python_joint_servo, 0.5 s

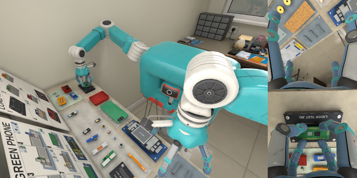R joints 112 122 -119 122 97 -76 -23, 293 -521 40, -1 1 -100, 77 64 0, 34, tips 0 -22 123, 25 0 123, 0 25 123, -26 0 123. L joints 114 60 -75 103 -62 97 -20, 416 167 238, 0 0 -100, 0 -100 0, 126, tips 0 73 123, 73 0 123, 0 -73 123, -73 0 123. Torso joints 318. Base. Camera 622 195 565, -59 -52 -62, -67 74 2
right.servo_j([1.951, 2.131, -2.083, 2.132, 1.687, -1.328, -0.396])
right.gripper.move(0.034)
right.move_thumb(0.000, -0.022, 0.123)
right.move_index(0.025, 0.000, 0.123)
right.move_middle(0.000, 0.025, 0.123)
right.move_ring(-0.026, 0.000, 0.123)
left.servo_j([1.997, 1.049, -1.306, 1.798, -1.074, 1.701, -0.347])
left.gripper.move(0.126)
left.move_thumb(0.000, 0.073, 0.123)
left.move_index(0.073, 0.000, 0.123)
left.move_middle(0.000, -0.073, 0.123)
left.move_ring(-0.073, 0.000, 0.123)
torso.move(0.318)
base.move(0.000, 0.000, 0.000)

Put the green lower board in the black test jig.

right.servo_j([1.932, 2.118, -2.103, 2.132, 1.673, -1.289, -0.391])
right.gripper.move(0.019)
right.move_thumb(0.000, -0.018, 0.122)
right.move_index(0.020, 0.000, 0.121)
right.move_middle(0.000, 0.020, 0.121)
right.move_ring(-0.020, 0.000, 0.121)
